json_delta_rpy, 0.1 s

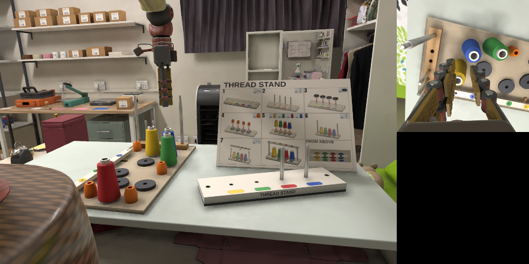R 755 -68 1010, -1 0 -100, -98 -21 1, 24. Base. Camera -169 -351 1142, 95 18 -25, 17 -98 -3

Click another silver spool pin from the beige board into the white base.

{"arm": {"position": {"x": 9.5, "y": 18.7, "z": -2.0}, "rotation": {"roll": -0.1, "pitch": 0.1, "yaw": -0.1}}}
